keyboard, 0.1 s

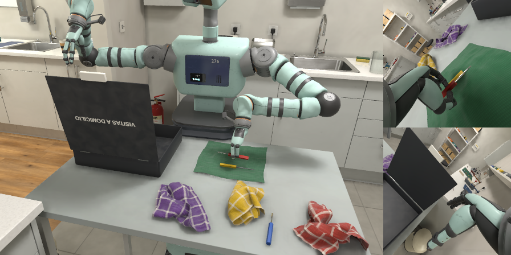R -411 231 1062, 0 100 0, -20 0 -98, 81, tips 13 -10 103, 18 89 104, 3 90 105. L 166 569 936, 0 100 0, 27 0 96, 4, tips 15 -27 90, 16 -49 91, 6 -37 55. Base. Camera 598, 0 43 90, 100 -1 0

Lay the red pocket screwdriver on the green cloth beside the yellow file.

L> a1 f7 w1 x3
